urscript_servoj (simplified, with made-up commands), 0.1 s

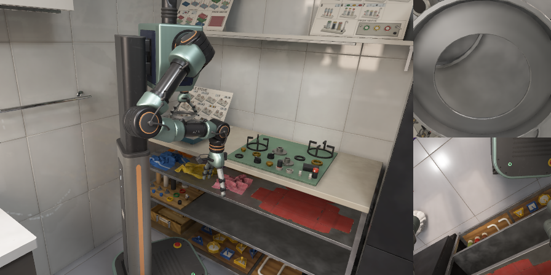R joints -52 19 135 12 -81 -77, 153 -275 868, 0 0 -100, 0 100 0, 126, tips 0 -75 146, 12 74 147, -12 74 147. L joints -20 69 87 70 -69 -6, 351 580 912, 0 0 -100, -100 6 0, 126, tips 0 87 138, 12 -85 139, -12 -86 139. Torso joints 837. Base. Camera -348 -1187 1446, 42 84 -34, 90 -43 5
right: servoj([-0.9079, 0.3297, 2.3587, 0.2010, -1.4218, -1.3353])
right: rq_move(0)
right: set_thumb([0.000, -0.075, 0.146])
right: set_index([0.012, 0.074, 0.147])
right: set_middle([-0.012, 0.074, 0.147])
left: servoj([-0.3479, 1.2084, 1.5264, 1.2211, -1.2049, -0.0999])
left: rq_move(0)
left: set_thumb([0.000, 0.087, 0.138])
left: set_index([0.012, -0.085, 0.139])
left: set_middle([-0.012, -0.086, 0.139])
set_torso([0.837])
set_base([0.000, 0.000, 0.0000])

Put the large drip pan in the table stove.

left: servoj([-0.3697, 1.2352, 1.5033, 1.2587, -1.1781, -0.1595])
left: set_thumb([0.000, 0.075, 0.143])
left: set_index([0.012, -0.077, 0.143])
left: set_middle([-0.012, -0.077, 0.144])
set_base([0.000, 0.000, 0.0004])
